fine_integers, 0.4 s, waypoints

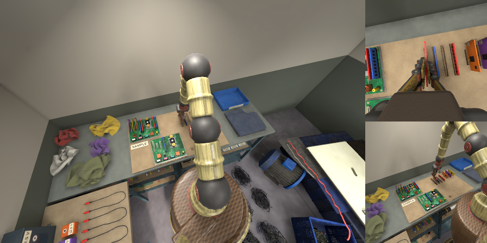R 629 -314 124, 35 -14 -93, -46 -89 -4, 4. Base. Camera 38 141 1045, 46 -37 -81, -63 -78 0
62932,-31427,12423,29428,-7360,5929,360,0,0,0

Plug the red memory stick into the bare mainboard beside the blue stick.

63172,-31560,9912,29707,-5543,5248,0,-4,0,0
